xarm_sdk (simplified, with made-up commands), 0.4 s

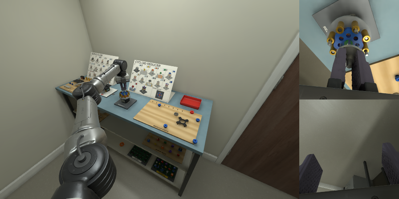R 377 -427 292, 0 0 -100, 0 -100 0, 94. L 52 884 150, 0 1 -100, 95 31 0, 13. Base. Head 84 35. Camera 169 88 580, 9 82 -57, 99 -10 0
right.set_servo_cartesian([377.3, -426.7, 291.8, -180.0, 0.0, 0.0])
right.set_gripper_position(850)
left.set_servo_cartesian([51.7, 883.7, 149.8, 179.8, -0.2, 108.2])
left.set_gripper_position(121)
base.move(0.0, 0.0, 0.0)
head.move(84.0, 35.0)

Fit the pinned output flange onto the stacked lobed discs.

right.set_servo_cartesian([377.3, -426.8, 291.9, -180.0, 0.0, 0.0])
left.set_servo_cartesian([52.0, 884.0, 123.2, 179.8, -0.2, 108.4])
left.set_gripper_position(80)
base.move(-0.1, 0.0, 0.0)
